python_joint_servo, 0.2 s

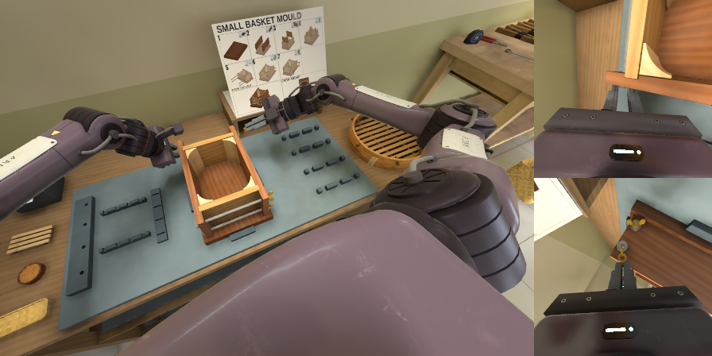R joints 35 72 -43 89 -39 32 9, 575 -293 171, 47 75 -46, -81 15 -57, 3. L joints 85 15 -96 71 -49 -11 -142, 653 -48 131, 42 -35 -84, -85 16 -50, 16. Torso joints 739. Base. Head -35 56. Camera 116 -43 638, 46 -32 -83, -57 -82 0
right.servo_j([0.607, 1.260, -0.749, 1.557, -0.681, 0.555, 0.157])
right.gripper.move(0.003)
left.servo_j([1.491, 0.262, -1.675, 1.234, -0.861, -0.187, -2.487])
left.gripper.move(0.016)
torso.move(0.739)
base.move(0.000, 0.000, 0.000)
head.move(-0.608, 0.975)

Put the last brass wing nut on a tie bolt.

right.servo_j([0.614, 1.246, -0.753, 1.548, -0.687, 0.550, 0.152])
right.gripper.move(0.000)
left.servo_j([1.490, 0.261, -1.675, 1.234, -0.860, -0.187, -2.487])
left.gripper.move(0.000)
base.move(0.000, 0.000, 0.001)
head.move(-0.605, 0.975)
